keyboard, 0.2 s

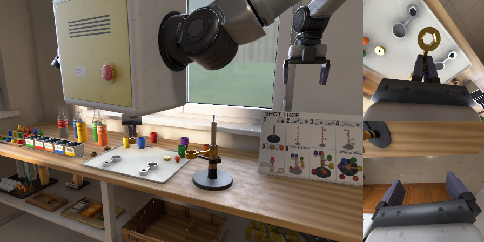R 374 56 754, 0 100 0, 96 0 -28, 94. L -234 339 1111, 4 97 -25, -99 0 -14, 7. Base. Camera 1294, 0 23 97, 100 0 0

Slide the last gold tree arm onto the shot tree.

L> d23 r50 s3 q16 x7
